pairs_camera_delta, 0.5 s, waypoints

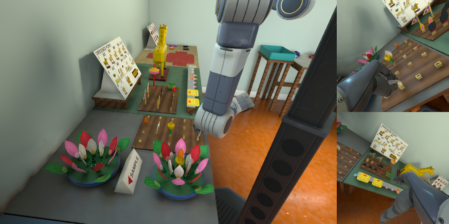R 374 -399 1060, -5 85 53, -94 -22 25, 96, tips 15 -12 123, 21 106 124, 4 106 125, -13 107 122, -28 104 102. L 151 88 907, -27 80 53, 96 28 6, 0, tips 15 -37 124, 23 -51 126, 6 -54 125, -10 -40 64, -22 -39 57. Base. Camera 604, 5 -85 -53

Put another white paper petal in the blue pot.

R: position x=+0 y=+0 z=+0 rotation rx=+0.0 ry=+0.1 rz=+0.1 thumb thumb_x=+0 thumb_y=+0 thumb_z=+0 | L: position x=+0 y=-14 z=-9 grip=-1 thumb thumb_x=+1 thumb_y=-4 thumb_z=-1 index index_x=+0 index_y=-1 index_z=-1 middle middle_x=+0 middle_y=+0 middle_z=+0 ring ring_x=+0 ring_y=+0 ring_z=-1 little little_x=+0 little_y=+0 little_z=+0 | base forward=+0 left=+0 turn_left=+0.0
